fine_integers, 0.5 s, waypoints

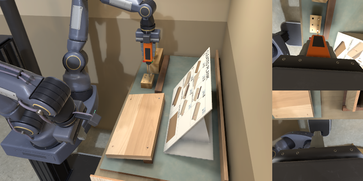R 318 -291 260, 0 31 -95, 0 -95 -31, 0. L 412 301 223, 0 1 -100, 100 0 0, 42. Base. Camera 617 -713 798, -21 76 -61, 97 23 -6
31828,-29127,26016,-28255,-12,27,0,41157,30089,22296,-22146,-22179,-91,4182,0,0,0

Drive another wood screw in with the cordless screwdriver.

31818,-29113,26001,-28250,-11,37,118,41146,30010,20918,-22150,-22179,-94,3186,5,-5,-5
